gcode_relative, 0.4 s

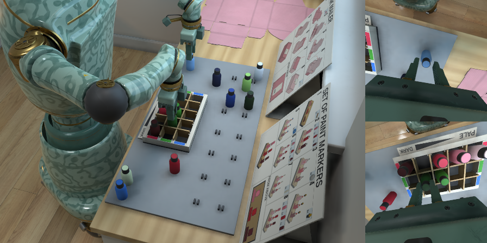R 443 -114 91, 0 1 -100, 0 100 1, 20. L 416 203 83, 0 0 -100, 0 100 0, 36. Base. Camera 718 -927 983, -19 65 -74, 96 28 -1

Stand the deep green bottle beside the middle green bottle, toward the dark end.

T1 G91 G1 X-0.4 Y0.1 Z-9.7 A0.0 B0.0 C0.0 S15.8
T2 G91 G1 X0.7 Y0.2 Z-6.6
